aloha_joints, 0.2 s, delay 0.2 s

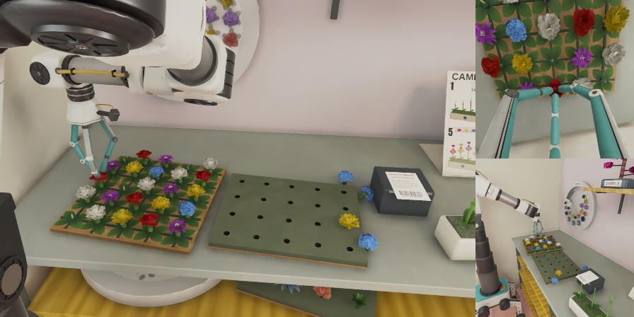R joints 61 7 -87 83 61 -86 -61, 536 101 68, 0 1 -100, -73 68 1, 9, tips 0 -11 198, 13 7 199, -5 4 196. Torso joints 460. Base. Camera -250 -329 604, 85 7 -52, 9 -100 1
[1.058, 0.126, -1.513, 1.448, 1.065, -1.495, -1.070, 0.05, 0.000, -0.011, 0.198, 0.013, 0.007, 0.199, -0.005, 0.004, 0.196, 0.460, 0.000, 0.000, 0.000]

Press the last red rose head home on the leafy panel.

[1.068, 0.181, -1.498, 1.537, 1.074, -1.531, -1.047, 0.22, 0.000, -0.029, 0.199, 0.024, 0.014, 0.200, -0.025, 0.014, 0.200, 0.460, 0.000, 0.000, 0.000]
